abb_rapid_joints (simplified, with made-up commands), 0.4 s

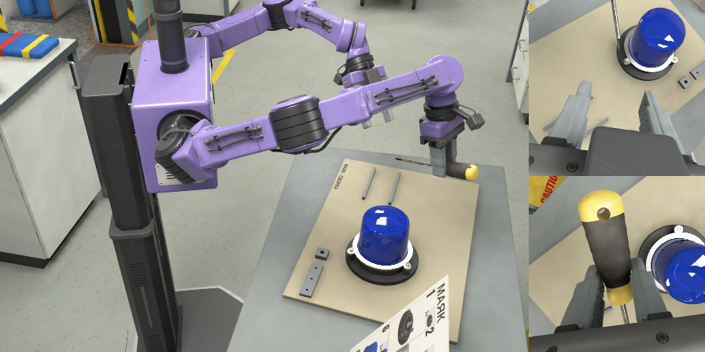R joints 126 31 54 71 80 101 50, 627 -267 1098, 15 -17 -97, -77 -64 -1, 30. L joints 103 25 92 95 -61 -64 18, 520 -91 1119, 23 -63 -75, -94 -34 0, 52. Torso joints 752. Base. Camera 172 -1237 1864, 5 79 -61, 100 -9 -3
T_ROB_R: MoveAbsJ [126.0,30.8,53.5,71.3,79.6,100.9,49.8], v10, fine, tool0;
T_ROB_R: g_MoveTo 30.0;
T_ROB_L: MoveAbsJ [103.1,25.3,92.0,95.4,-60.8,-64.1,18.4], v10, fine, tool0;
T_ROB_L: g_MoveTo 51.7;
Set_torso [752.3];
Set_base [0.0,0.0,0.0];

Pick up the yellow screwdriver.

T_ROB_R: MoveAbsJ [129.5,41.5,56.8,90.1,77.2,85.7,26.6], v200, fine, tool0;
T_ROB_R: g_MoveTo 20.0;
T_ROB_L: MoveAbsJ [103.1,25.2,92.0,95.3,-60.8,-64.1,18.4], v10, fine, tool0;
